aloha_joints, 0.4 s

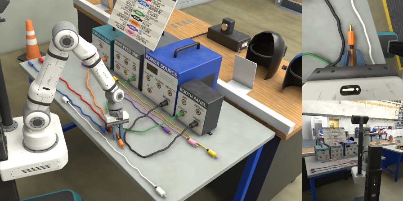R joints 3 17 136 -30 29 111, 417 -76 14, 1 -25 -97, -100 -5 0, 23. Torso joints 460. Base. Camera 35 -1289 1162, 33 74 -59, 93 -36 7
[0.059, 0.294, 2.371, -0.528, 0.509, 1.932, 0.21, 0.460, 0.000, 0.000, 0.000]

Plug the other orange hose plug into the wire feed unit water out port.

[0.060, 0.303, 2.373, -0.536, 0.500, 1.942, 0.00, 0.459, 0.000, 0.000, 0.000]
